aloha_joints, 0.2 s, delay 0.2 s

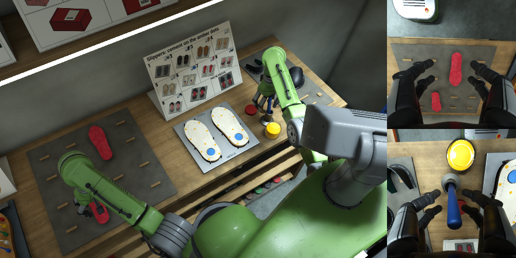R joints 18 12 61 28 51 -139 -56, 540 -358 88, -12 0 -99, 0 100 0, 40, tips 19 -28 147, 18 28 147, -18 28 147, -18 -28 147. L joints 29 -12 92 38 110 160 -9, 454 404 183, 0 0 -100, 0 100 0, 70, tips 19 43 147, 18 -43 147, -18 -43 147, -18 44 147. Torso joints 741. Base. Camera -23 330 1192, 47 -27 -84, -51 -86 0
[0.508, -0.216, 1.604, 0.656, 1.919, 2.785, -0.159, 0.56, 0.019, 0.043, 0.147, 0.018, -0.043, 0.147, -0.018, -0.043, 0.147, -0.018, 0.044, 0.147, 0.320, 0.218, 1.070, 0.493, 0.893, -2.427, -0.969, 0.32, 0.019, -0.028, 0.147, 0.018, 0.028, 0.147, -0.018, 0.028, 0.147, -0.018, -0.028, 0.147, 0.741, 0.000, 0.000, 0.000]

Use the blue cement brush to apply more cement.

[0.508, -0.216, 1.604, 0.656, 1.919, 2.785, -0.158, 0.55, 0.019, 0.043, 0.147, 0.018, -0.043, 0.147, -0.018, -0.043, 0.147, -0.018, 0.043, 0.147, 0.320, 0.218, 1.070, 0.493, 0.893, -2.427, -0.969, 0.25, 0.019, -0.022, 0.147, 0.018, 0.023, 0.147, -0.018, 0.023, 0.147, -0.018, -0.023, 0.147, 0.741, 0.000, 0.000, 0.000]
